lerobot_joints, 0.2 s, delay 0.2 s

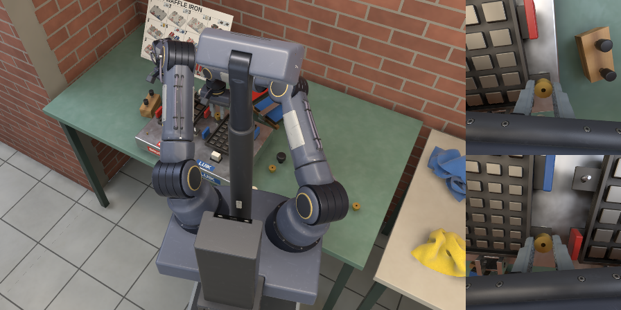R joints -32 78 24 51 -41 73 -113, 496 196 943, 0 0 -100, 13 99 0, 26. L joints -4 53 -44 70 18 58 118, 560 397 944, 1 1 -100, 50 87 1, 25. Torso joints 580. Base. Camera -560 -105 2096, 60 14 -79, 21 -98 -1
{"right_j1.pos": -31.7, "right_j2.pos": 77.7, "right_j3.pos": 24.4, "right_j4.pos": 50.8, "right_j5.pos": -41.3, "right_j6.pos": 73.1, "right_j7.pos": -113.0, "right_grip.pos": 23, "left_j1.pos": -4.3, "left_j2.pos": 52.9, "left_j3.pos": -44.4, "left_j4.pos": 69.8, "left_j5.pos": 18.1, "left_j6.pos": 58.4, "left_j7.pos": 118.2, "left_grip.pos": 23, "t1.pos": 580.1, "forward.pos": 0.0, "left.pos": 0.0, "turn_left.pos": 0.0}

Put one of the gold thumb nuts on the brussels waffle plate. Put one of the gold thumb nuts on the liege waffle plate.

{"right_j1.pos": -35.1, "right_j2.pos": 76.2, "right_j3.pos": 15.8, "right_j4.pos": 51.3, "right_j5.pos": -32.9, "right_j6.pos": 70.3, "right_j7.pos": -64.4, "right_grip.pos": 0, "left_j1.pos": 1.0, "left_j2.pos": 49.4, "left_j3.pos": -32.7, "left_j4.pos": 70.1, "left_j5.pos": 6.5, "left_j6.pos": 56.8, "left_j7.pos": 72.9, "left_grip.pos": 0, "t1.pos": 580.0, "forward.pos": -0.1, "left.pos": 0.0, "turn_left.pos": 0.0}
